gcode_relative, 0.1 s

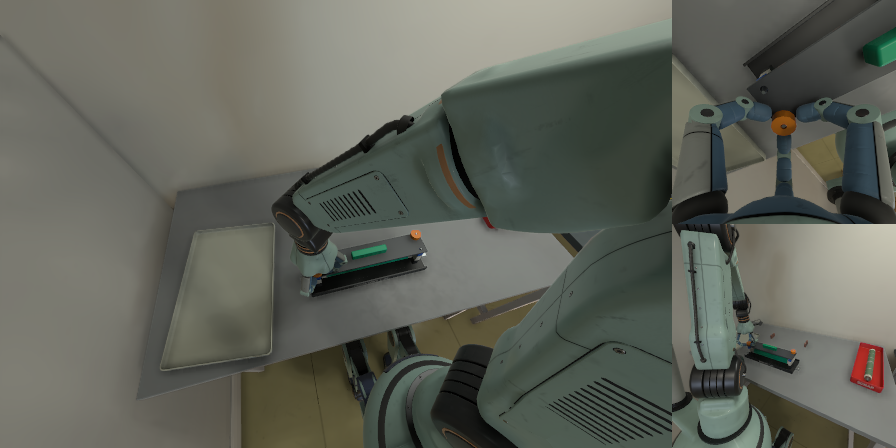R 258 187 82, 0 0 -100, -88 -47 0, 31, tips 0 -24 133, 20 12 132, -20 12 133. Base. Head -14 56. Camera 51 193 591, 54 -14 -83, -24 -97 0

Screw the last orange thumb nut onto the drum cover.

G91 G1 X0.0 Y0.0 Z0.0 A0.0 B0.0 C0.0 S30.7
